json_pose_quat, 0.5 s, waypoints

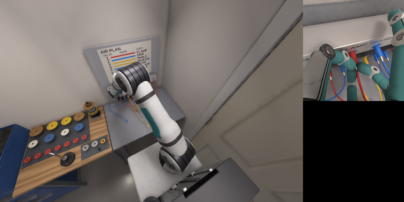R 762 69 202, 69 -35 -64, -72 -46 -52, 6, tips 0 -7 129, 89 -29 145, 9 10 133, -10 8 132, -89 -29 145. Base. Camera 13 153 880, 57 -29 -77, -45 -89 0
{"arm": {"position": [0.762, 0.069, 0.202], "rotation": [0.056, -0.744, 0.515, -0.422], "gripper": 0.006, "thumb": [0.000, -0.007, 0.129], "index": [0.089, -0.029, 0.145], "middle": [0.009, 0.010, 0.133], "ring": [-0.010, 0.008, 0.132], "little": [-0.089, -0.029, 0.145]}, "base": [0.000, 0.000, 0.000]}

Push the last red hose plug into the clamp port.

{"arm": {"position": [0.752, 0.070, 0.202], "rotation": [0.055, -0.743, 0.515, -0.422], "gripper": 0.001, "thumb": [0.000, -0.008, 0.130], "index": [0.095, -0.031, 0.142], "middle": [0.005, 0.007, 0.130], "ring": [-0.006, 0.007, 0.131], "little": [-0.094, -0.030, 0.143]}}
